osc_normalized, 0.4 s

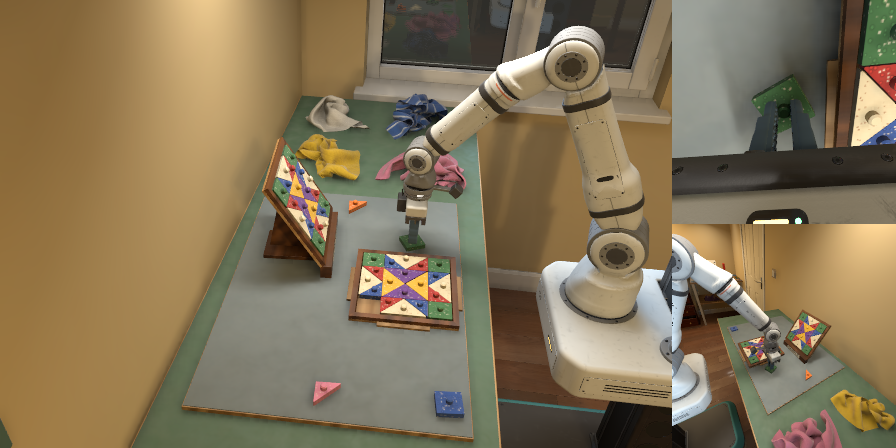R 479 -120 37, 0 -1 -100, 0 100 -1, 13. Base. Camera 522 1093 925, 10 -81 -58, -99 -13 2

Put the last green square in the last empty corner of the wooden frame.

[0.001, 0.000, 0.042, 0.000, 0.000, 0.000, 0.86, 0.000, 0.000, 0.000]
